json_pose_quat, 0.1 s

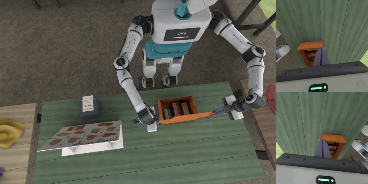R 617 -190 162, -1 34 -94, -100 1 1, 2. L 604 172 163, 2 -34 -94, 100 9 -1, 2. Base. Camera 739 -333 1053, -35 5 -94, 10 99 1
{"right": {"position": [0.617, -0.190, 0.162], "rotation": [0.119, -0.691, 0.702, 0.126], "gripper": 0.002}, "left": {"position": [0.604, 0.172, 0.163], "rotation": [0.123, 0.662, 0.729, -0.122], "gripper": 0.002}, "base": [0.000, 0.000, 0.000]}

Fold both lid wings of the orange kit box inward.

{"right": {"position": [0.600, -0.189, 0.162], "rotation": [0.138, -0.605, 0.777, 0.107], "gripper": 0.000}, "left": {"position": [0.588, 0.167, 0.163], "rotation": [0.141, 0.576, 0.798, -0.103], "gripper": 0.000}}
